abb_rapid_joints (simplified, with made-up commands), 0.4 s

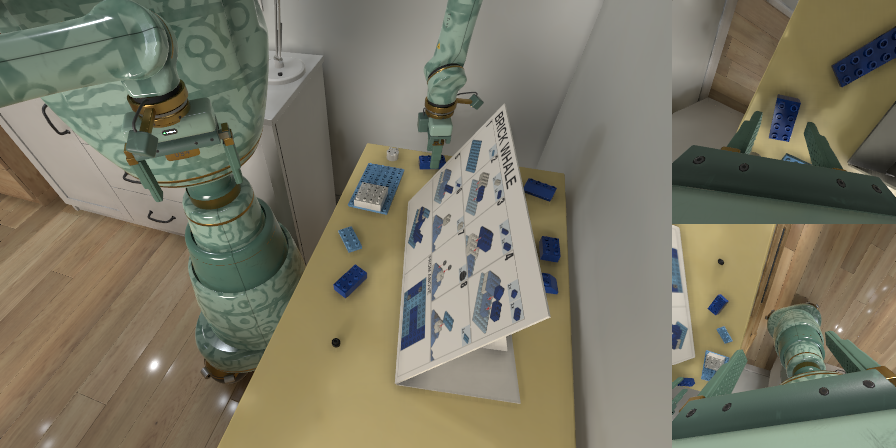R joints 93 5 -96 117 -126 102 -100, 283 35 272, 0 0 -100, 0 -100 0, 110. L joints -23 99 -62 105 4 -9 -14, 72 544 34, 0 0 -100, 95 -31 0, 60. Torso joints 399. Base. Camera 766 149 646, -66 13 -74, 26 96 -7
T_ROB_R: MoveAbsJ [93.3,5.5,-96.4,116.8,-125.7,102.1,-100.2], v10, fine, tool0;
T_ROB_R: g_MoveTo 110.0;
T_ROB_L: MoveAbsJ [-22.9,98.6,-61.9,105.4,4.4,-8.8,-14.3], v10, fine, tool0;
T_ROB_L: g_MoveTo 59.5;
Set_torso [398.6];
Set_base [0.0,0.0,0.0];

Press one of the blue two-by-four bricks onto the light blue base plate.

T_ROB_L: MoveAbsJ [-28.7,96.5,-55.8,103.1,8.8,-8.6,-18.9], v80, fine, tool0;
T_ROB_L: g_MoveTo 19.5;
